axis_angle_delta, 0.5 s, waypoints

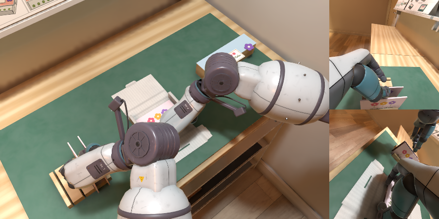R 619 -61 819, 26 2 -97, 3 100 3, 35, tips 21 20 139, 23 96 142, 9 54 93. L 659 200 921, 64 7 -76, 12 -99 2, 4, tips 22 -41 153, 24 -76 154, 8 -54 92. Base. Camera 301 190 1579, 44 -31 -84, -61 -79 -2

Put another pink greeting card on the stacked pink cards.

right position: 0.0 -0.1 -0.7; rotation: 0.58 0.80 -0.16 0.2; gripper: 3.6; thumb: 0.1 -0.1 0.2; index: -0.1 0.1 0.0; middle: 0.0 0.0 0.0
left position: -0.4 -0.3 -1.6; rotation: -0.18 0.97 -0.18 0.1; gripper: 0.0; thumb: 0.0 -0.2 0.0; index: 0.1 0.1 0.0; middle: 0.0 0.0 0.0
base: 0.0 0.0 0.0
